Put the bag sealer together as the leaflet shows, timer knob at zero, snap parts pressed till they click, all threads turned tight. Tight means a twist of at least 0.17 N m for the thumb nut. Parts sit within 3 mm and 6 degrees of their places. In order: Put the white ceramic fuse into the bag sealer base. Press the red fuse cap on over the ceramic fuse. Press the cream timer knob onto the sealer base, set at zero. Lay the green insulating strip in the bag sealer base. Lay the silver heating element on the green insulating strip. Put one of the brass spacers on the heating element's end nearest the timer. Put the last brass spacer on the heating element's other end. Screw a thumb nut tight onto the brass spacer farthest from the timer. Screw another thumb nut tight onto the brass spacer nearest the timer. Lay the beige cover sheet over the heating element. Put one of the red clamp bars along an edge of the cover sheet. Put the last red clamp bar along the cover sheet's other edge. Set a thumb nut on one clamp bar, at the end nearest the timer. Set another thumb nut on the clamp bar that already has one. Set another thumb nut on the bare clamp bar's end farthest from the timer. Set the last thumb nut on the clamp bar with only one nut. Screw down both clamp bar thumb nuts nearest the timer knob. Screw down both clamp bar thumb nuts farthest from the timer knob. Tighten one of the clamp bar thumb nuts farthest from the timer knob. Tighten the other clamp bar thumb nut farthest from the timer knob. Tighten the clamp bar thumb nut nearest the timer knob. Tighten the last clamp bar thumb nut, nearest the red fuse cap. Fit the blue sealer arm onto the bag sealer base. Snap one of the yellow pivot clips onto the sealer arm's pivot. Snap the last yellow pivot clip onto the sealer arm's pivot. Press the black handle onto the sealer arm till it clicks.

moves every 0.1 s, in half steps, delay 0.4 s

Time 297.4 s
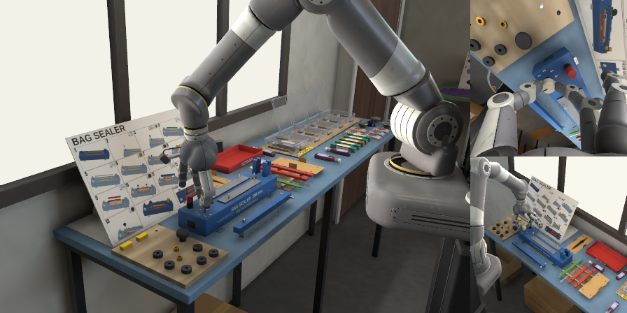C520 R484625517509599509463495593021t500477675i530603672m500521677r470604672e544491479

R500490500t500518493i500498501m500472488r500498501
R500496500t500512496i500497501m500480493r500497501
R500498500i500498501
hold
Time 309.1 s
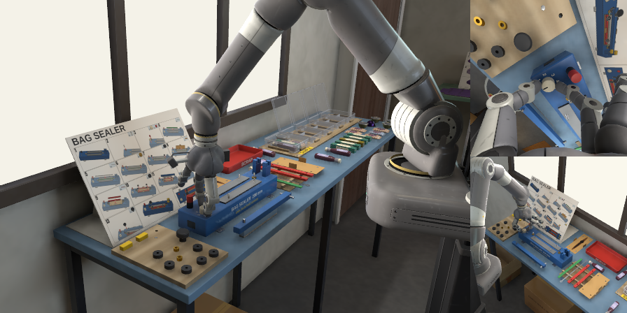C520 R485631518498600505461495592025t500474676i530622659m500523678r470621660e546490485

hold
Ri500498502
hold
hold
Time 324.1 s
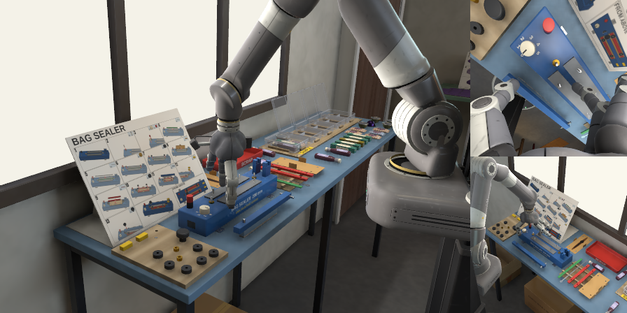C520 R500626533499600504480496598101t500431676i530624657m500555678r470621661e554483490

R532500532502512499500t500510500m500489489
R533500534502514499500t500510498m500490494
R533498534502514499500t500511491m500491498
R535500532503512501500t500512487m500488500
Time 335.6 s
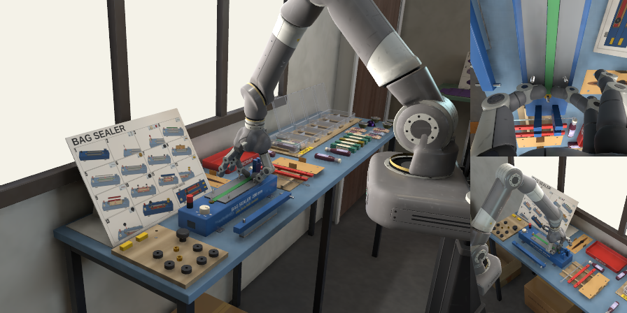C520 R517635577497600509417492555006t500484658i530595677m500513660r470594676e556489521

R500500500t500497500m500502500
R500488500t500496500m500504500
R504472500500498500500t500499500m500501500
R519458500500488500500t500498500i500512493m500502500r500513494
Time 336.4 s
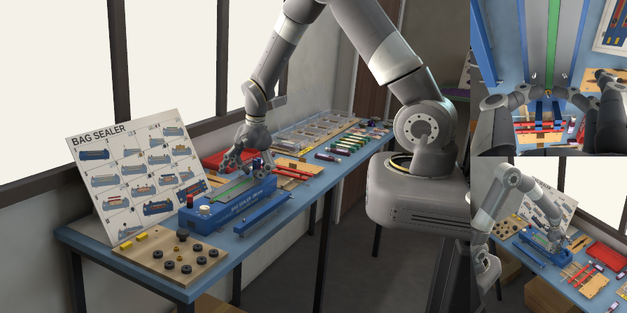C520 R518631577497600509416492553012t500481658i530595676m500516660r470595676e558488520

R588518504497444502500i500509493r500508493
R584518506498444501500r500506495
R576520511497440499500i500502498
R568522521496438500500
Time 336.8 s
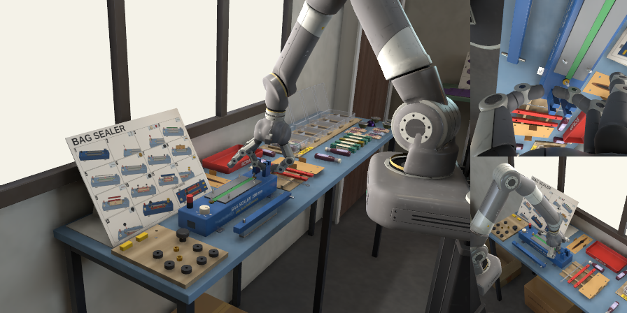C520 R533629577492599507403491522014t500480658i530617663m500517660r470617663e571481523

R561524533496434500500
R556524543496426500500i500502498
R549524547496426500500i500503497
R541522543497436499500
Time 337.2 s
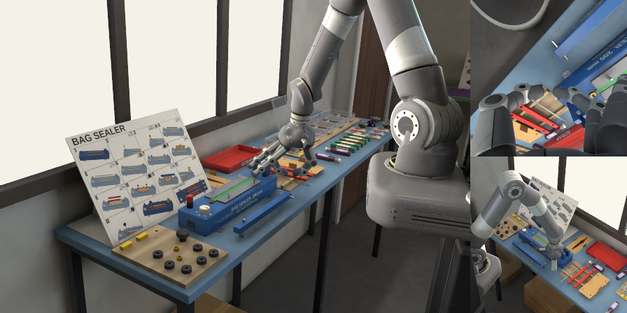C520 R550633579490599501403490477014t500480658i530624658m500517660r470625657e585480533

R530520533497452499500
R516514518499470498500
R508510509500484500500
R502506503
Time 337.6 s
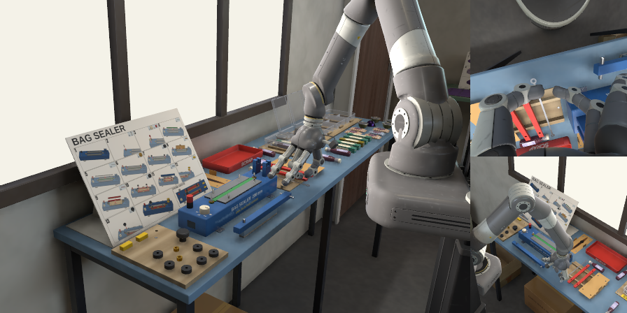C520 R562638588491599492429488430014t500480658i530622659m500517660r470625657e597486546

hold
hold
R500500500
hold
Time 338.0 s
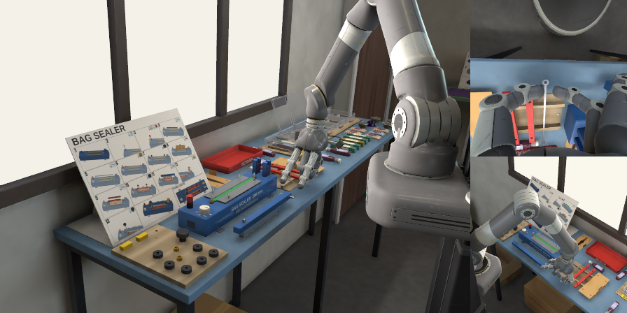C520 R566641592493599490446487417014t500480658i530622659m500517660r470625657e600491552

hold
R503512501
R506522501
R504528502
R501524502t500504500i500503497m500495500
R499514498t500505500
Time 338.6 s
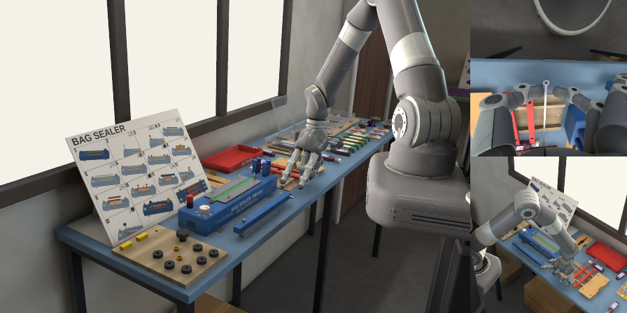C520 R566642592493599490445488417014t500480658i530622659m500517660r470625657e600491553

R500504500t500505500m500494500
R500500500t500504500i500503497m500494500
Rt500504500m500494500
Rt500499500m500499499
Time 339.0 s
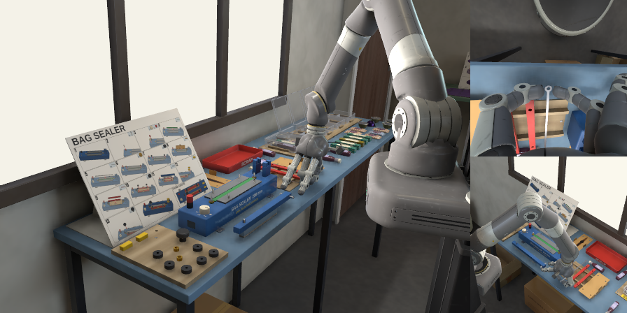C520 R566647592493599490445487417010t500482658i530622660m500515661r470625657e600495556

Rt500502498i500502498m500495496r500498502
Ri500501499r500496503
Rt500504498i500500499m500494497
R500498500i500500499m500494497r500497503
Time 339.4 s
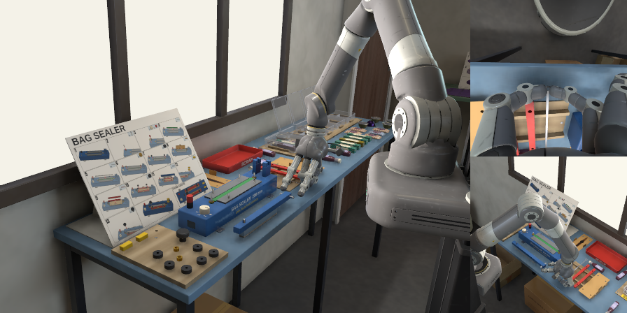C520 R566648592493599490445488417002t500485659i530621660m500511662r470625657e600495556

R500488500i500501499r500495504
R500476500
R500456500
R499442498
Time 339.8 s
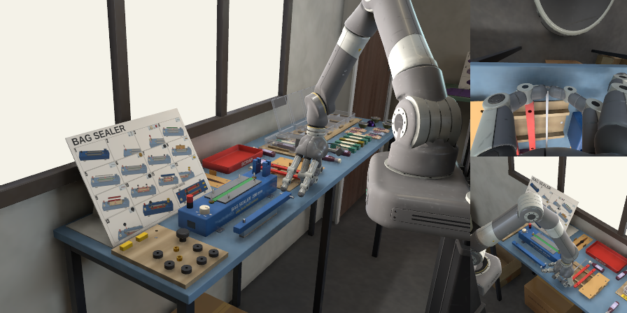C520 R566648592493599490445488417002t500485658i530619662m500510660r470621660e600495556

R501448497
R502466499
R500484500
R498496501i500503497r500499501
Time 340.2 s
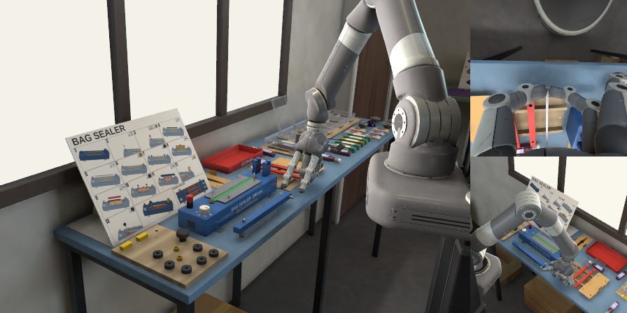C520 R566642593493599490445488417002t500485658i530616665m500510660r470616664e601491553

Ri500502498r500497502
Ri500502499r500496503
R500498500i500502498r500496503
R500482500r500496502
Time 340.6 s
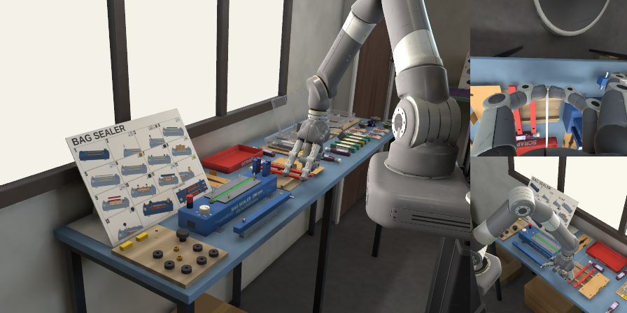C520 R566634592493599490445488417002t500485658i530616665m500510660r470616664e602487548

R498464497i500499500
R484438486502510499500i500496503
R463426471501522497500i500494504
R432448448501540497500
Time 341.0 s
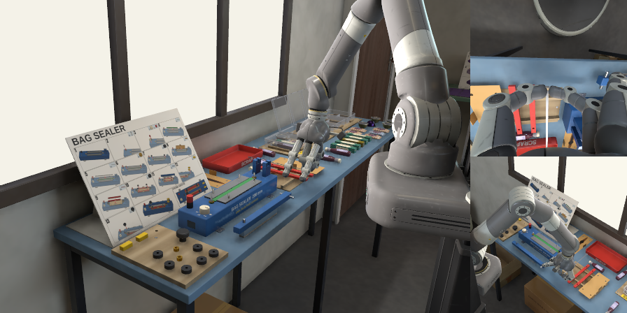C520 R566634592493599490445488417002t500485658i530615665m500510660r470613667e602487548

R407480431502554496500i500498501r500501500
R398498425502558496500i500501499r500502499
R400500424502558496500i500503498r500502499
R402500424501558497500i500503498r500503498
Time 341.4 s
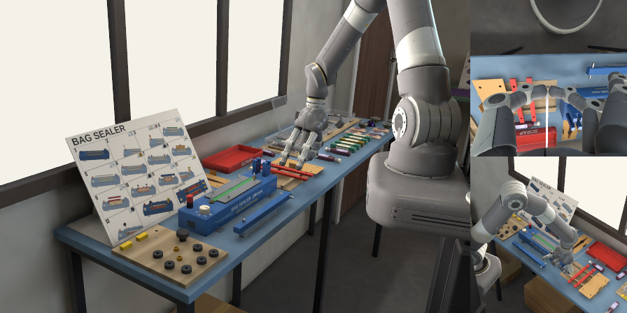C520 R560620588493599492435489424002t500485658i530611667m500510660r470609668e599478535

R401500425501558497500i500503498
R400502428501558497500i500503498r500503498
R401502426501558497500
R400500424500558496500
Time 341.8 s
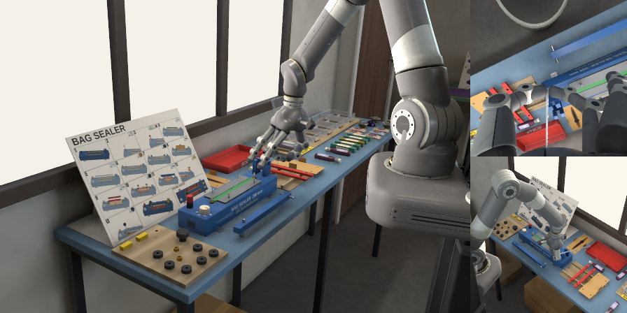C520 R541619573493600496411492455002t500485658i530611667m500510660r470611667e590476527

R397500423500560496500
R397502423500560496500
R398502425498558497500
R415516438499548498500
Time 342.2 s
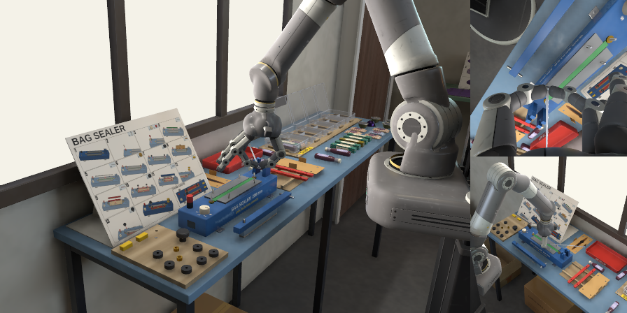C520 R519619557495600500400495498002t500485658i530614665m500510660r470614665e576477519

R441536455500536500500
R468544475500520500500
R489540493
R500526500499500503500
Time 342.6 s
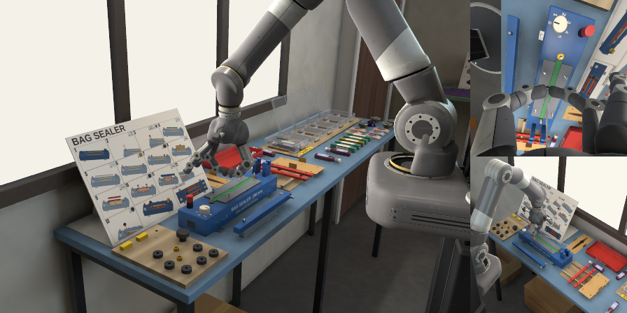C520 R497620540500600500410500543002t500485658i530615665m500510660r470615665e561482511

R501512502
Ri500499501r500499500
Ri500497502r500497502
Ri500496503r500497502
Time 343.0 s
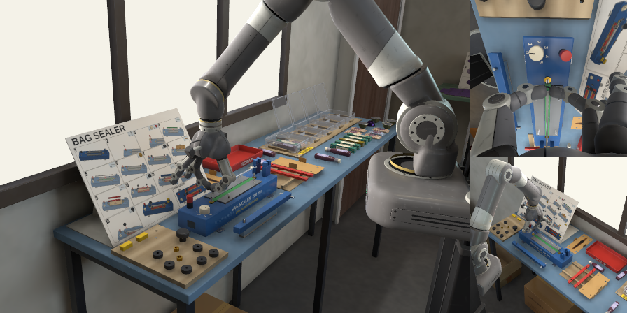C520 R488628534501600500418501558002t500485658i530615665m500510660r470615665e551488508

Rr500497502
Ri500497502
R500502500
R502508499
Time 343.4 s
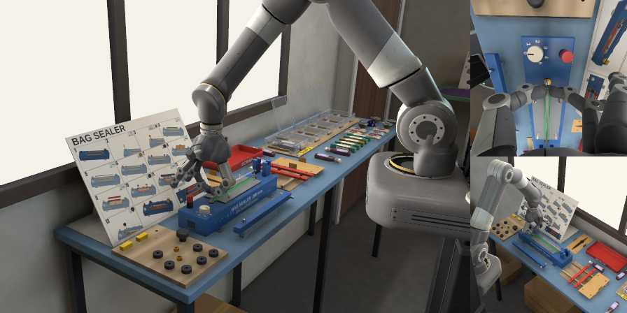C520 R488630534500600500418500558002t500485658i530613666m500510660r470613666e551489509

R502512499r500499501
R499514498
R499514498
R500512500
hold
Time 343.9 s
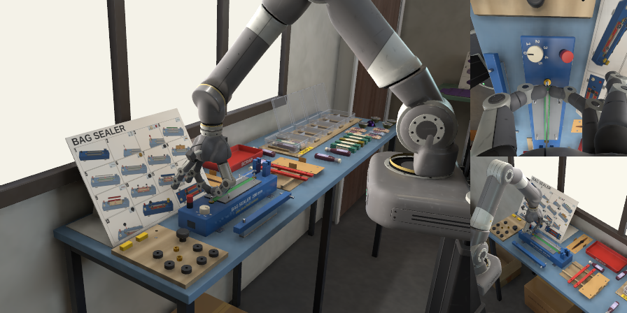C520 R488631534500600500418500558002t500485658i530610668m500510660r470610667e550489509

hold
R500504500
R500508500t500502499i500502499m500496498r500502499
R500508500t500497499i500508494m500503499r500508494
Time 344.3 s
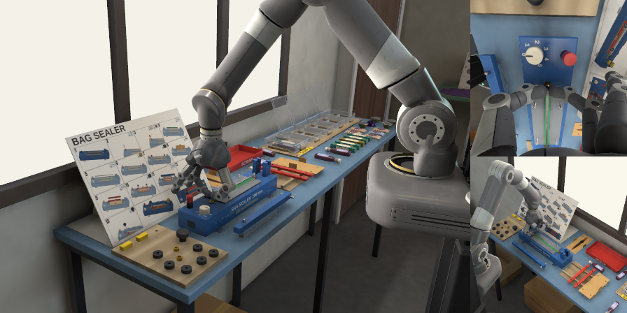C520 R488634534500600500418500558002t500485658i530610668m500510660r470610668e549490510

R500506500t500493500i500513490m500509499r500513490
Rt500492501i500513490m500511500r500512490
R500500500t500493500m500509501
R500486500t500496500r500504497
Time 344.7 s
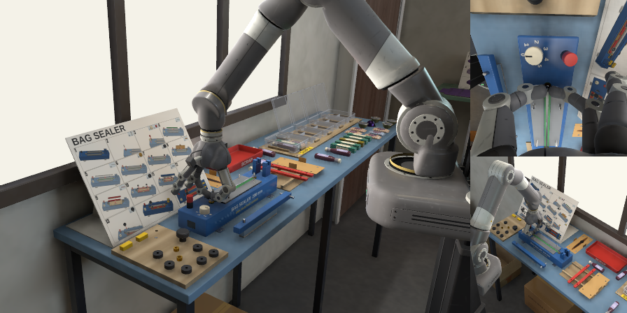C520 R488634534500600500418500558002t500485658i530610668m500510660r470610668e548491510

R500472500
R500454500
R500442496502494499500
R495458482502468499500
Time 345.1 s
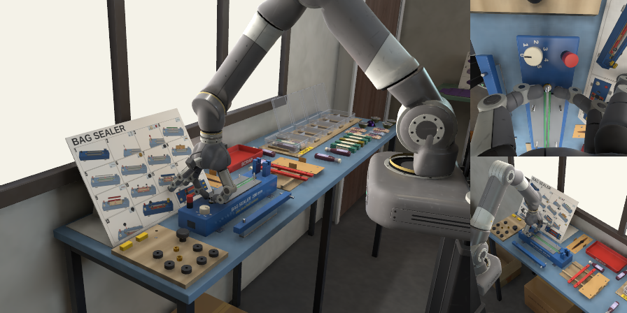C520 R488635534500600500418500558018t500478658i530624657m500520660r470623658e548491510

R489486467500440500500t500501500
R484504463500424500500
R483510459500420500500
R484512456500418500500
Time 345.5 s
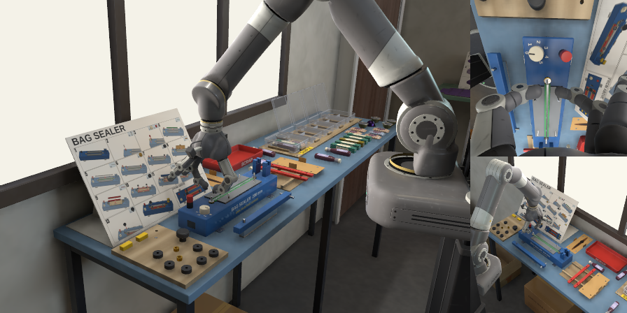C520 R488626533500600501417499556022t500476658i530625657m500521660r470625657e553487508

R484514456500418500500
R482514457498418501500
R482514457498418501500
R482512457500418500500
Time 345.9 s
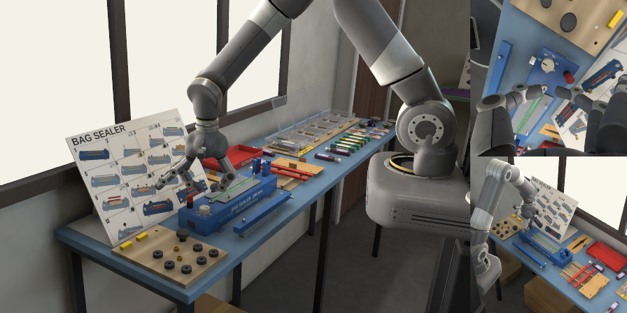C520 R485625525499600500400499506021t500477658i530625657m500521660r470625657e554486509

R484512456500418500500
R484512456498418501500
R484514456498418501500
R482514457498420501500
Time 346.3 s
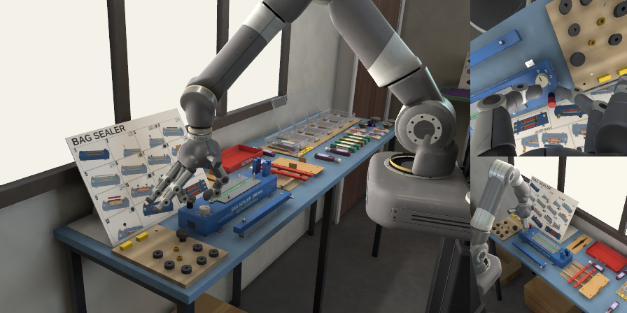C520 R481628515499600499417499445021t500477658i530625657m500521660r470625657e551489511

R482512457498420501500
R484512456498418501500
R484514456500418500500
R482514457500418500500
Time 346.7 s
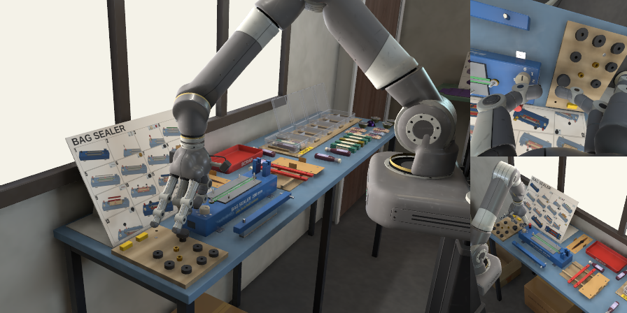C520 R477631506499600499466499406021t500477658i530625657m500521660r470625657e548493514

R482514457497420499500
R485514462497430499500
R490518469500444500500
R493524481501466502500
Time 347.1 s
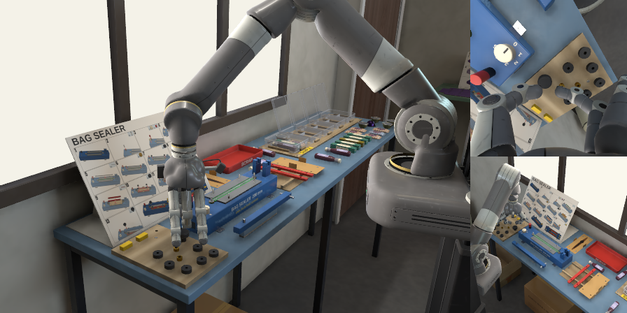C520 R474634496501600498529498404021t500477658i530625657m500521660r470625657e543498516

R497528492
R498518501
R501508502
hold
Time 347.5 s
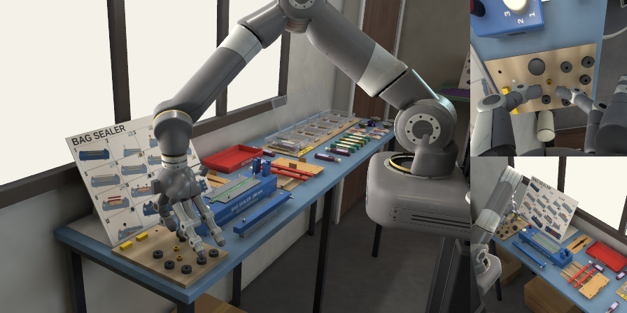C520 R470637488502600498574497433021t500477658i530625657m500521660r470625657e538504517

hold
R500500500
hold
hold
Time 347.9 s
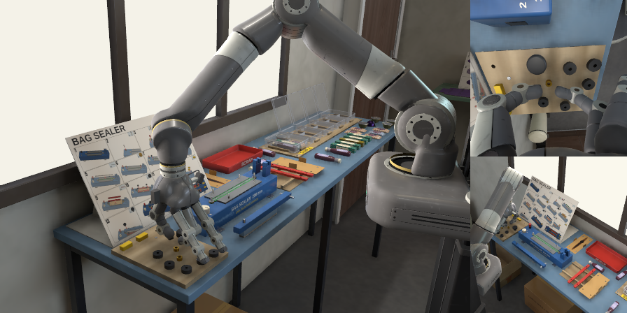C520 R470641487502600498577497437021t500477658i530625657m500521660r470625657e536507517

R502510499
R502518499
R499522498
R500520500
R502514499
R500504500
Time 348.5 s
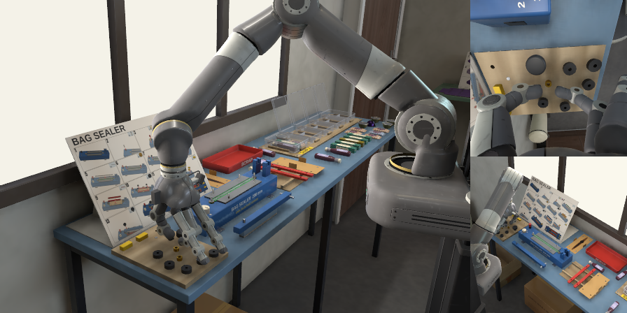C520 R470642487502600498577497436021t500477658i530625657m500521660r470625657e536507517

hold
Rt500504500m500496500
Rt500505500m500495500
Rm500495500
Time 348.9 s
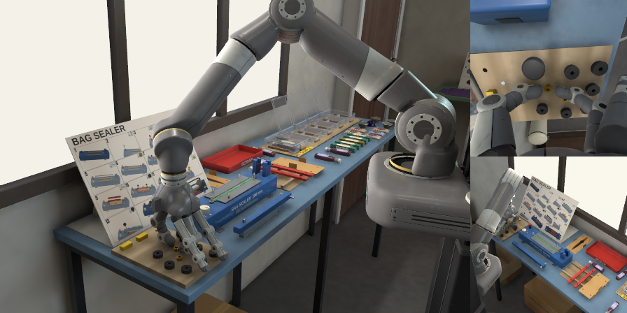C520 R470647486502600498577497436021t500477658i530625657m500521660r470625657e534509517

Rt500504500m500495500
Rt500503500m500495500
Rt500503500m500495500
Rt500504500m500495500
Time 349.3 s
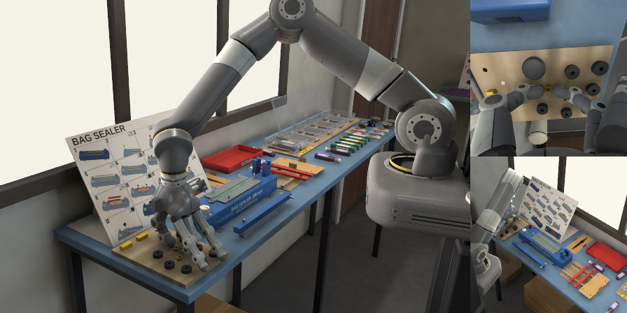C520 R470647486502600498577497436014t500480658i530625657m500518660r470625657e534509517

Rt500500499m500499499
Rt500501498i500498501m500496497r500498501
Rt500503497i500494505m500493496r500495505
Ri500493506r500493506
Rt500505498i500492506r500492506
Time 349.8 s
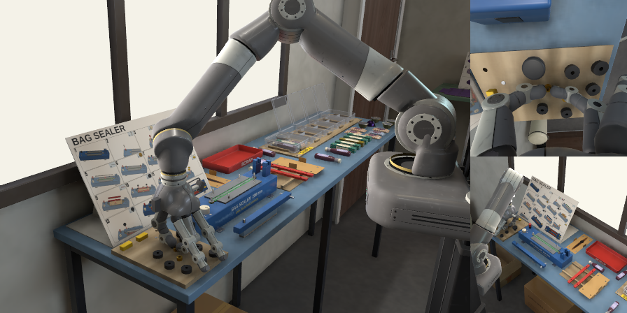C520 R470646486502600498577497436006t500483659i530625657m500513661r470625657e534509517

Ri500492506r500492506
Ri500492506r500492506
Ri500492505m500493496r500492505
Ri500492505r500492505
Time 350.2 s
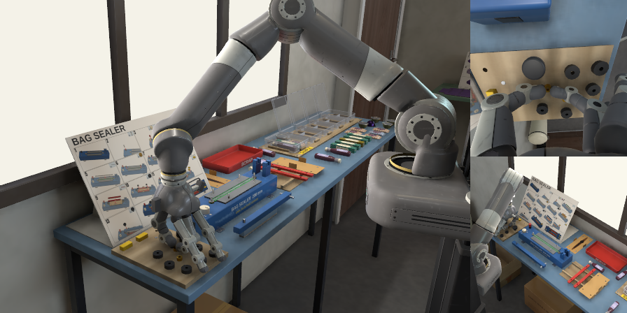C520 R470646486502600498577497436006t500483658i530619662m500512660r470619662e534509517

Ri500492505r500492505
Ri500492505r500492505
Ri500492505r500492505
R498500501500500500500
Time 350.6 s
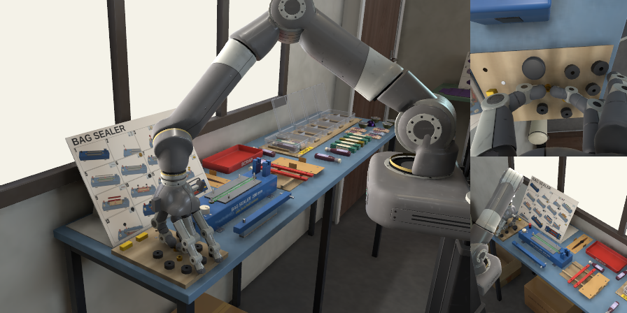C520 R470646486502600498577497436006t500483658i530611668m500512660r470611668e534509517

R498492501
R499478503
R503454505
R504440507
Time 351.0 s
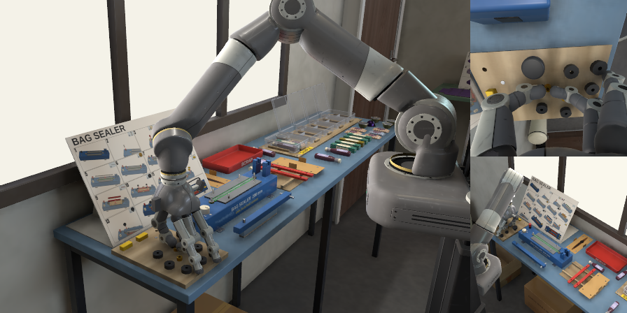C520 R470646486503600498577497436006t500483658i530605672m500512660r470605672e534509517

R503448508
R502468506
R501486502
R500496500500502500500
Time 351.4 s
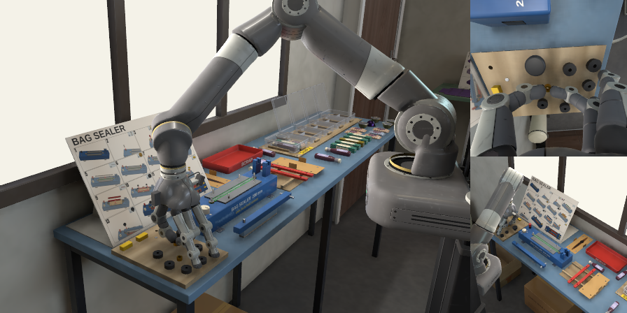C520 R470641487502600498577497437006t500483658i530599675m500512660r470600675e537506517

hold
hold
R502486503
R506474513500502500500
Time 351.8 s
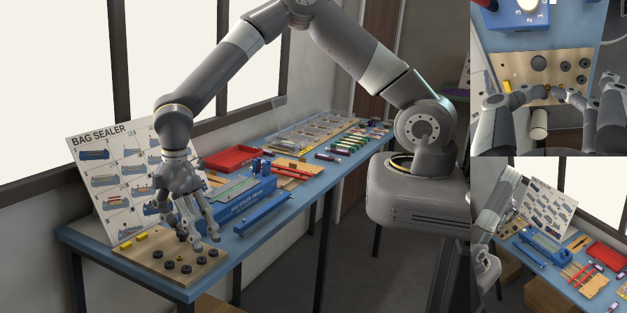C520 R471633488502600498577497436006t500483658i530599675m500512660r470600675e541501517

R519476545500508500500
R530484578500512500500
R539488599499516498500
R541488606499518498500
